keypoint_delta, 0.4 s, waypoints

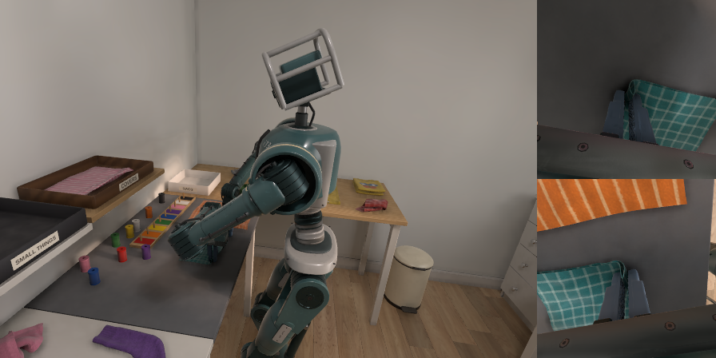R -133 719 1190, -1 100 0, 99 1 -12, 7. L -172 719 1000, 1 100 1, -99 1 13, 8. Base. Camera 732, 2 35 94, 100 -6 0

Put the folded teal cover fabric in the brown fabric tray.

R492502502504500500496500500 L495502500494500500502500500 B500500500
